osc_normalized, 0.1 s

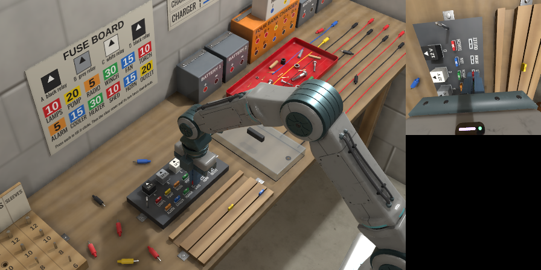R 614 -37 48, 1 0 -100, -99 14 -1, 4. Base. Camera 124 705 1150, 37 -59 -72, -84 -54 1

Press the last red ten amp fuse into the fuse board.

[0.000, 0.000, -0.029, 0.000, 0.000, 0.000, 1.00, 0.000, 0.000, 0.000]
